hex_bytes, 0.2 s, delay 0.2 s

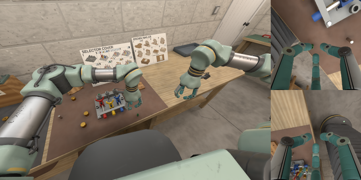R 260 388 330, 0 100 0, -27 0 -96, 24, tips 0 -20 147, 17 10 147, -17 10 147. L -18 464 310, -1 100 0, -42 0 91, 24, tips 0 20 147, 17 -10 147, -17 -10 147. Base. Head -12 46. Camera 1379, 0 72 69, 100 0 0

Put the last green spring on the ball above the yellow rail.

7FB8007FF800800800D468008008008008008008008008007FB7EE85A800800800D4A800800800800800800800800800800800800800800
